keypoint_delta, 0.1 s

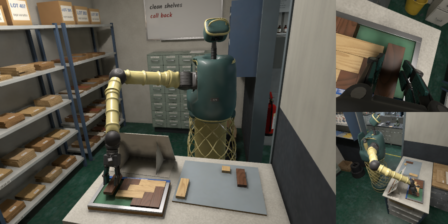R -348 774 998, -7 93 -36, -98 0 18, 48. Base. Camera 860, -2 36 93, 100 5 0

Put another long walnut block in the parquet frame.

R505508500491500501509500497 B500500500
